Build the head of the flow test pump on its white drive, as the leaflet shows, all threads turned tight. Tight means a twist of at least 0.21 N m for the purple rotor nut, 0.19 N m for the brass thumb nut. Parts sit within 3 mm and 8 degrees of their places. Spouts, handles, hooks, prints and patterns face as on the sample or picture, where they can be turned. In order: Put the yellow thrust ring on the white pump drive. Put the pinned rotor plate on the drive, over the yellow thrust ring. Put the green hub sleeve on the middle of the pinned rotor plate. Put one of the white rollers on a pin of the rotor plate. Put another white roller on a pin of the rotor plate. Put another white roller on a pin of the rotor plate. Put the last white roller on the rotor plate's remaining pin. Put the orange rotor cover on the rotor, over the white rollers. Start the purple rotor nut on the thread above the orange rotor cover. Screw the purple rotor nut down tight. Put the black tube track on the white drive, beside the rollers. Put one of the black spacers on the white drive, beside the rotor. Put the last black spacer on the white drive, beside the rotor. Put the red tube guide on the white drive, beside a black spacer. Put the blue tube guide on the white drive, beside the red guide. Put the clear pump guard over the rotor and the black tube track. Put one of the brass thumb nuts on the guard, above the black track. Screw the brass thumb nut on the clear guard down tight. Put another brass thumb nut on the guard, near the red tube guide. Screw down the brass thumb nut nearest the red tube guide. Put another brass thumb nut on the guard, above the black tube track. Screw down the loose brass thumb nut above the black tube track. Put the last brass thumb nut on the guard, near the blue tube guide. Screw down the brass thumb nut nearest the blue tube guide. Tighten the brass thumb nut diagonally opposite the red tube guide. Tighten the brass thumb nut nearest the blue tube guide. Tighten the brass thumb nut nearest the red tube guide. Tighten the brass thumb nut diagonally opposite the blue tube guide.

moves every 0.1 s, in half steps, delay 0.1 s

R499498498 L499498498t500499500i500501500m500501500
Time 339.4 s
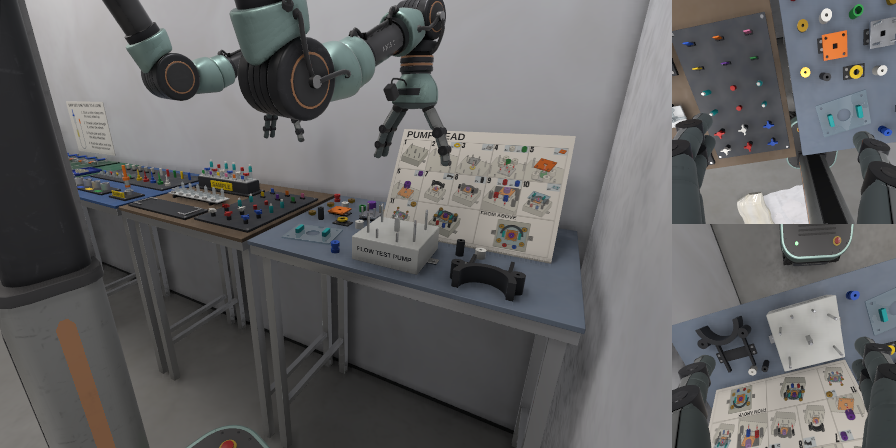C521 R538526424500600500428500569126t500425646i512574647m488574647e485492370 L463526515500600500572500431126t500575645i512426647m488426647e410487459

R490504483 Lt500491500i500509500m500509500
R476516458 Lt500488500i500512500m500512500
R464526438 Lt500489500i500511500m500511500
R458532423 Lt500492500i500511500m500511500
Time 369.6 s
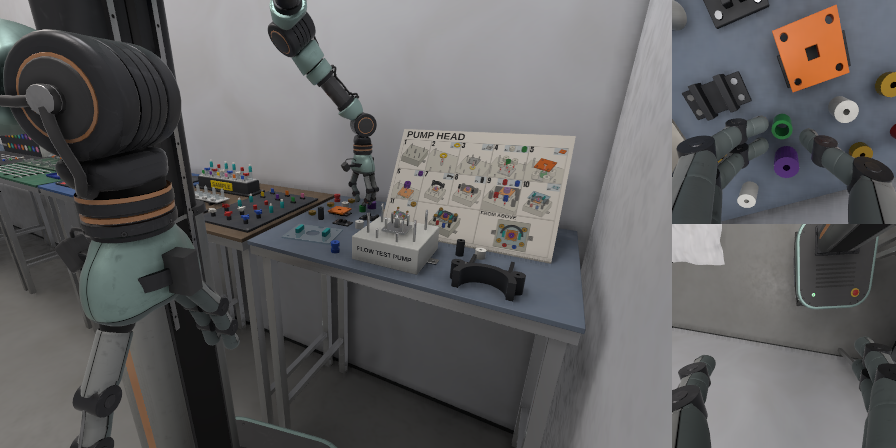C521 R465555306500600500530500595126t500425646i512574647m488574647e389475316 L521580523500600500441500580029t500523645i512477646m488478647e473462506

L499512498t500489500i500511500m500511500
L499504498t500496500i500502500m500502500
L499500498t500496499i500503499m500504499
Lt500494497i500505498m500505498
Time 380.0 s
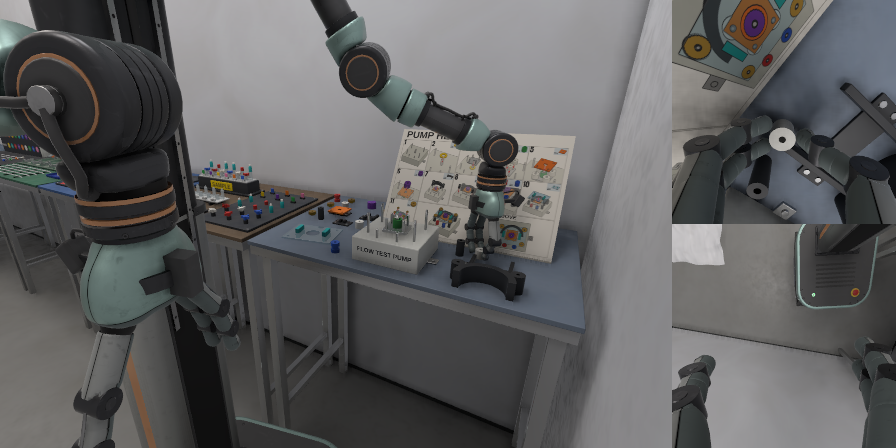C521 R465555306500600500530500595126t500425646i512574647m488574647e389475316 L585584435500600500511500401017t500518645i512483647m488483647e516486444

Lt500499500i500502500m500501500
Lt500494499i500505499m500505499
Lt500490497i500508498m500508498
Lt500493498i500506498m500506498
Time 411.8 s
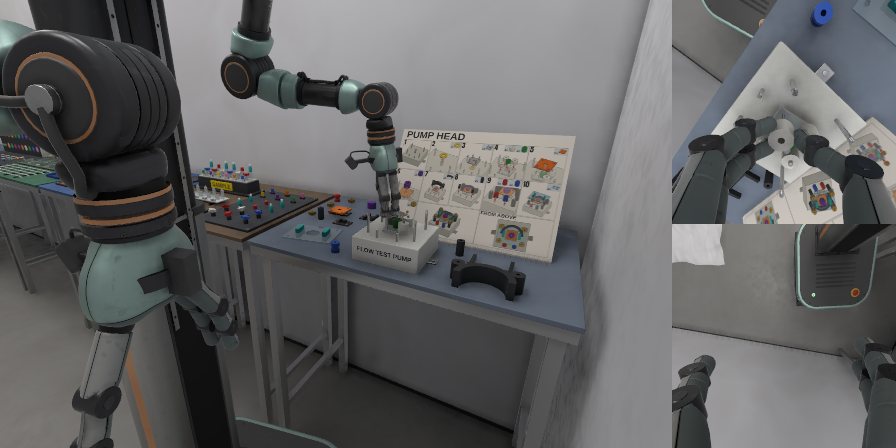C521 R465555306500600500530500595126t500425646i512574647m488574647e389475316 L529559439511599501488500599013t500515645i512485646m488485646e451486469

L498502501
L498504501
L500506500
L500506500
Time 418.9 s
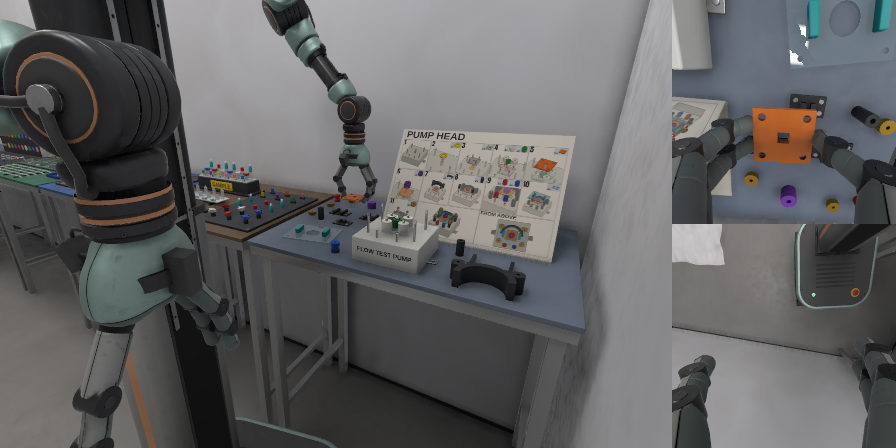C521 R465555306500600500530500595126t500425646i512574647m488574647e389475316 L515564488500600500413500549051t500534646i512466646m488466647e470446514

L536454415498496501500
L535462413500496500500
L538472409
L539482408500496500500
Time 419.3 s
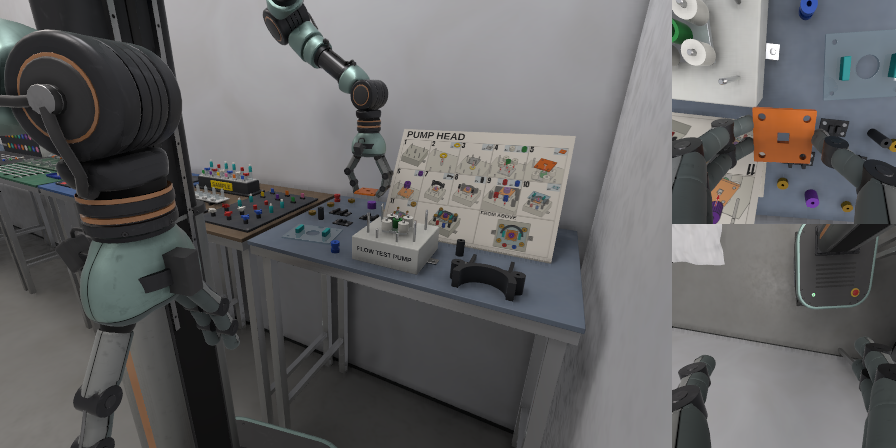C521 R465555306500600500530500595126t500425646i512574647m488574647e389475316 L524556470500600500411500546051t500534646i512466646m488466647e468457508

L538492406
L538500406500496500500
L538504409
L534506416500498500500
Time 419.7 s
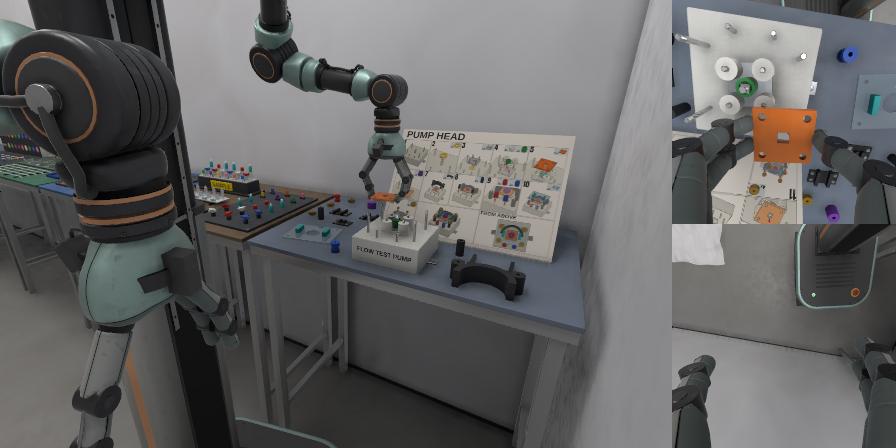C521 R465555306500600500530500595126t500425646i512574647m488574647e389475316 L533555450500600500410500544051t500534646i512466646m488466647e463481484

L525514439500498500500
L513526470
L503524489
L498510501
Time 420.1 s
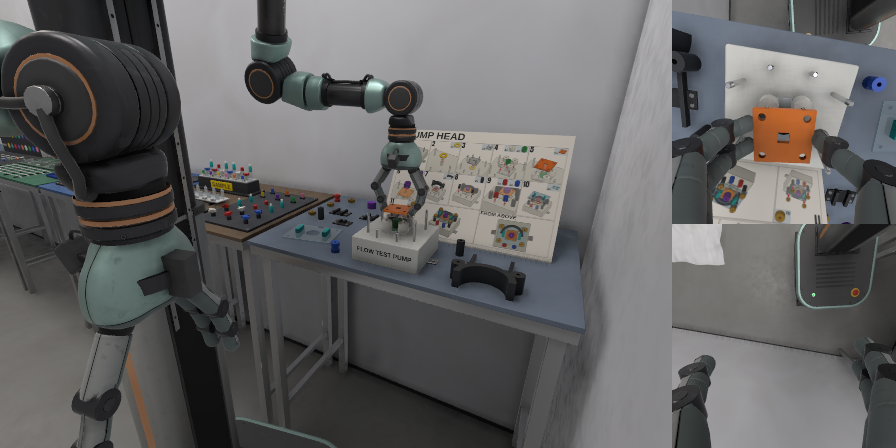C521 R465555305500600500530500595126t500425646i512574647m488574647e389475316 L536560441500600500410500543051t500534646i512466646m488466647e464489470

hold
L498500501
hold
L500500500
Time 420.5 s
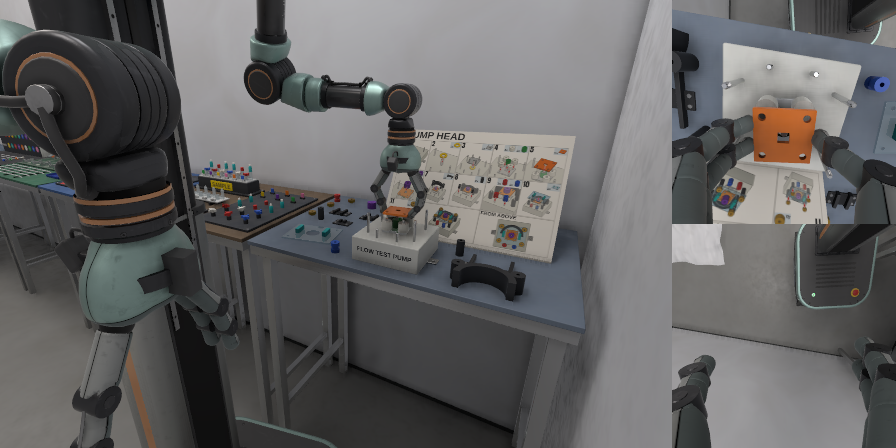C521 R465555306500600500530500595126t500425646i512574647m488574647e389475316 L536560441500600500410500543051t500534646i512466646m488466647e464489470

L499500503500498500500
L499502503
hold
L498504501
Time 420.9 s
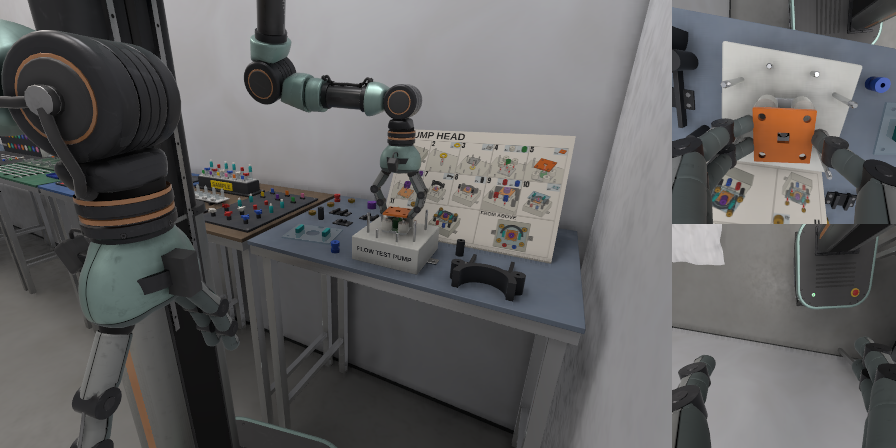C521 R465555306500600500530500595126t500425646i512574647m488574647e389475316 L536560442500600500409500542051t500534646i512466646m488466647e464489470

L498506501
L500508500
L500508500
L500508500
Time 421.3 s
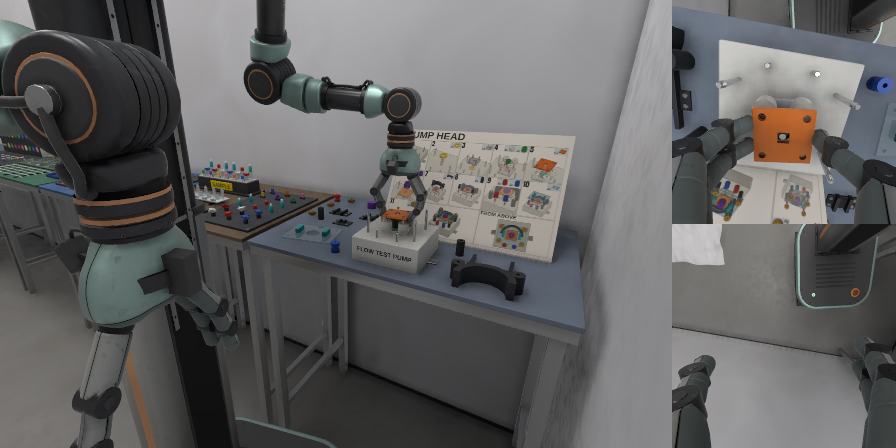C521 R465555306500600500530500595126t500425646i512574647m488574647e389475316 L536562442500600500409500542051t500534646i512466646m488466647e464489470

L500508500
hold
hold
hold
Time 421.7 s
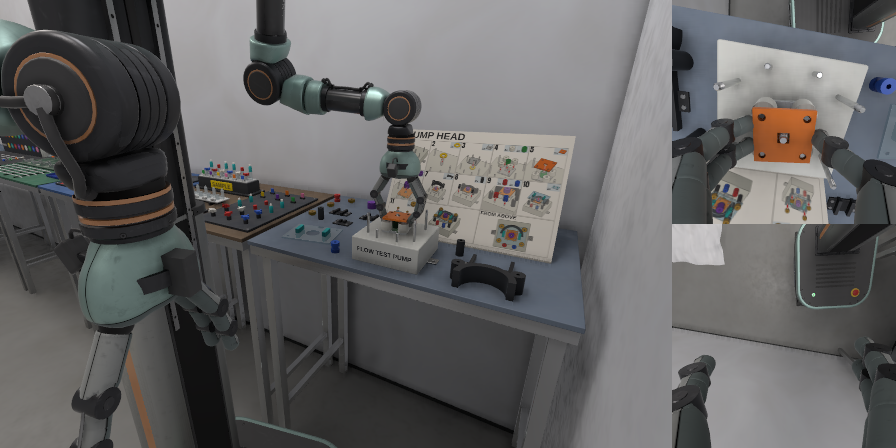C521 R465555306500600500530500595126t500425646i512574647m488574647e389475316 L536563441500600500409500542051t500534646i512466646m488466647e464489469

L499500503500504500500
L499500503500510500500t500491498i500507499m500507499
Lt500497500i500502500m500502500
L498502501t500501500i500499500m500499500
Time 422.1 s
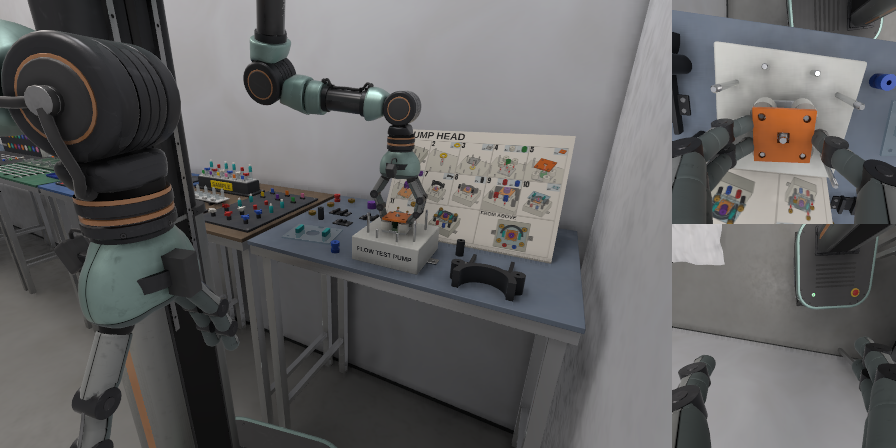C521 R465555306500600500530500595126t500425646i512574647m488574647e389475316 L536563442500600500411500546052t500534646i512465646m488465647e463489469

Lt500502500i500498500m500498500
Lt500503500i500497500m500497500
Lt500504500i500496500m500496500
Lt500505500i500496500
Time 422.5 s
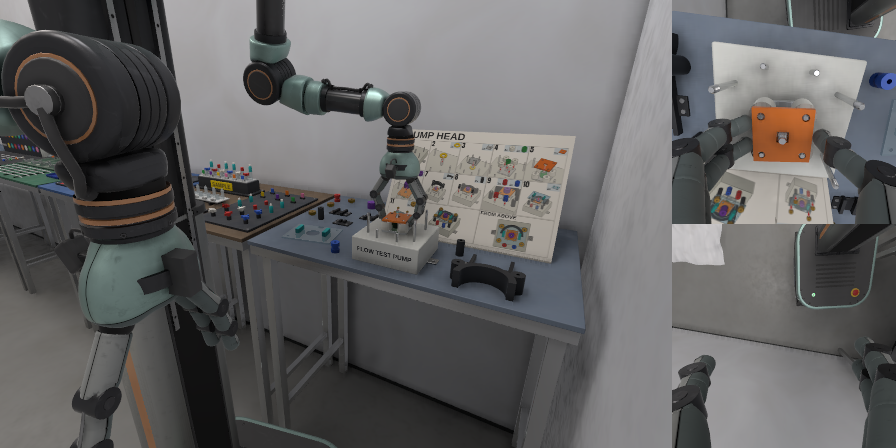C521 R465555306500600500530500595126t500425646i512574647m488574647e389475316 L536564442500600500411500546058t500537646i512462647m488462647e463489469

L501496502i500499500m500499500
L499484505t500502500
L495470515500498500500
L487462538500492500500
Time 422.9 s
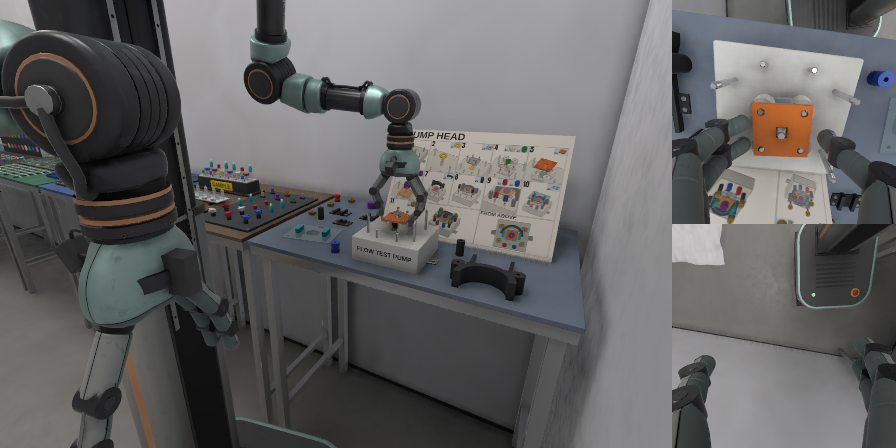C521 R465555306500600500530500595126t500425646i512574647m488574647e389475316 L535561443500600500411500545063t500541646i512460647m488461647e463488473

L480460562500486500500t500496500i500504500m500504500
L476466574500484500500t500488500i500512500m500512500
L473474573500482500500t500488500i500512500m500512500
L469486574498478501500t500496499i500503499m500503499
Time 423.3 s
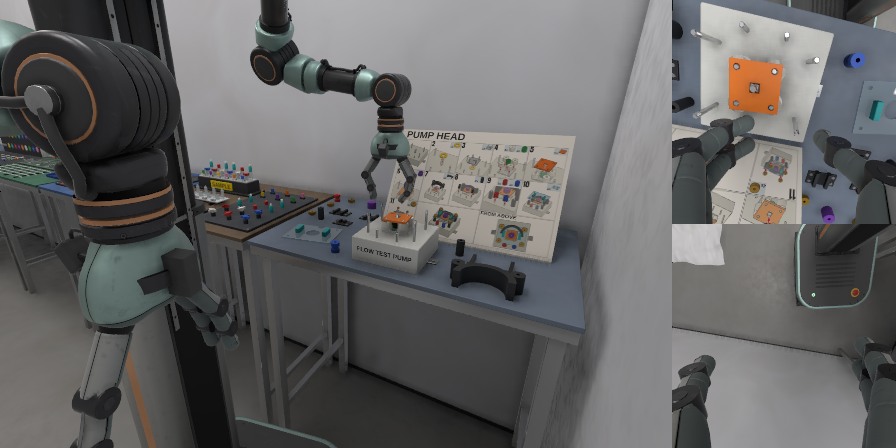C521 R465555306500600500530500595126t500425646i512574647m488574647e389475316 L530553458500600501406500535045t500531646i512469647m488469647e465472496

L466502573498476501500t500497500i500502500m500503500
L465518571500472500500t500496500i500502500m500503500
L467528570500472500500t500492498i500506499m500506499
L474530571500472500500t500499500i500501500m500501500
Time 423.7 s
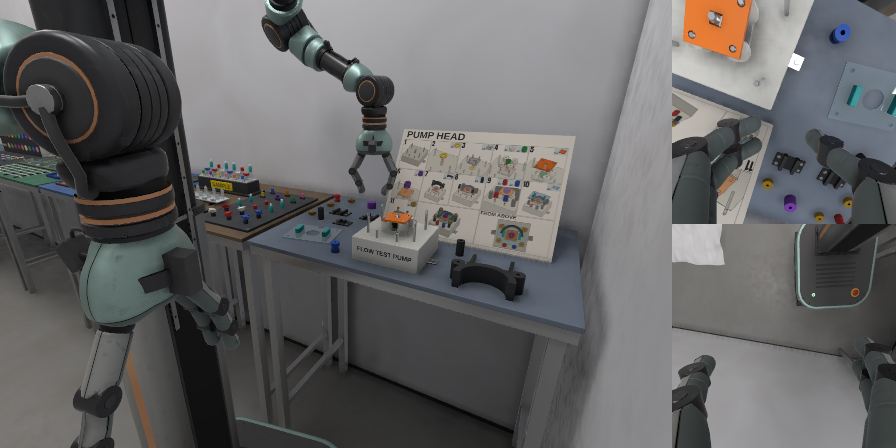C521 R465555306500600500530500595126t500425646i512574647m488574647e389475316 L523557473500600500401500516037t500526645i512472646m488473646e470453511

L480532574500472500500i500501500m500500501
L487534574500472500500m500499501
L493534576500474500500
L501530578502474499500
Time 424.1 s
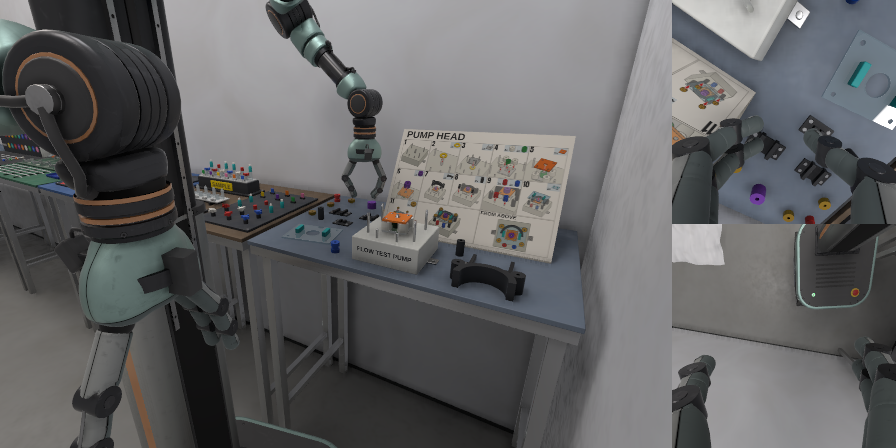C521 R465555306500600500530500595126t500425646i512574647m488574647e389475316 L520564490500600499400500495037t500528646i512473646m488473647e472447514

L504528579502472499500
L510526577500470500500
L516522576500468500500
L522516578500468500500
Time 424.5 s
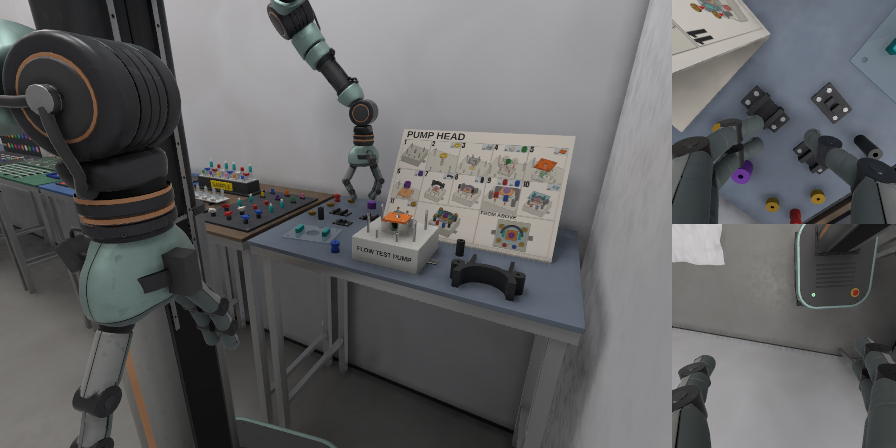C521 R465555306500600500530500595126t500425646i512574647m488574647e389475316 L522570507500600499404500472037t500528646i512473646m488473647e473449513

L526514577500466500500
L528514576503466501500
L527514575503468501500
L524510562502472499500
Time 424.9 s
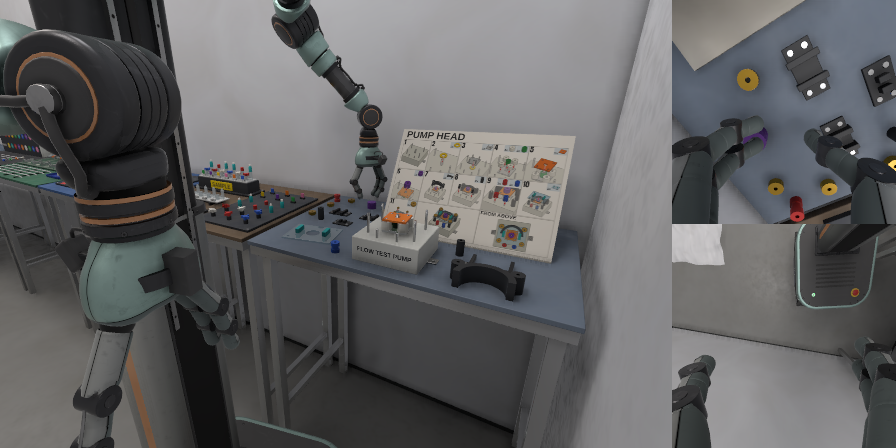C521 R465555306500600500530500595126t500425646i512574647m488574647e389475316 L527574524500600500414499449037t500528646i512473646m488473647e477456510

L518508547502478499500
L509502527502488499500
L501498506500496500500
L499498498
